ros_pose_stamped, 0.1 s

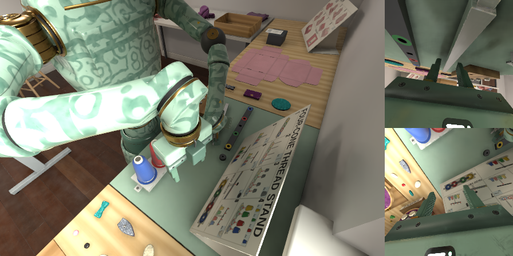R 530 -221 242, 0 1 -100, 26 97 1, 68. L 442 143 23, -17 69 -71, -97 -24 0, 38. Base. Camera 668 -369 604, -41 52 -75, 83 56 -6
right_pose: {position: {x: 0.5302, y: -0.2207, z: 0.2418}, orientation: {x: 0.129, y: 0.992, z: 0.003, w: 0.001}}
right_gripper: {position: 0.0678}
left_pose: {position: {x: 0.4420, y: 0.1433, z: 0.0228}, orientation: {x: -0.726, y: 0.571, z: 0.301, w: 0.236}}
left_gripper: {position: 0.0377}
base: {forward: 0.0000, left: 0.0000, turn_left: 0.000}

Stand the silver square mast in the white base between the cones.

right_pose: {position: {x: 0.5301, y: -0.2210, z: 0.2419}, orientation: {x: 0.129, y: 0.992, z: 0.003, w: 0.001}}
left_pose: {position: {x: 0.4404, y: 0.1489, z: 0.0168}, orientation: {x: -0.725, y: 0.570, z: 0.303, w: 0.238}}
